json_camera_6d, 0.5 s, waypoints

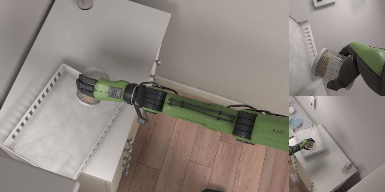R -165 -36 1220, -54 -32 78, -82 1 -57, 70, tips 16 6 124, 21 91 125, 4 90 125, -13 89 122. Camera 1285, 7 -37 -93
{"arm": {"position": [-0.165, -0.036, 1.220], "rotation": [-0.178, 0.948, 0.266, -0.821, 0.006, -0.571], "gripper": 0.070, "thumb": [0.016, 0.006, 0.124], "index": [0.021, 0.091, 0.125], "middle": [0.004, 0.090, 0.125], "ring": [-0.013, 0.089, 0.122]}}

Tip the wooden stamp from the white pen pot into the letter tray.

{"arm": {"position": [-0.168, -0.032, 1.219], "rotation": [-0.182, 0.953, 0.241, -0.814, -0.008, -0.581], "gripper": 0.055, "thumb": [0.015, 0.031, 0.122], "index": [0.021, 0.076, 0.125], "middle": [0.004, 0.083, 0.124], "ring": [-0.012, 0.085, 0.122]}}
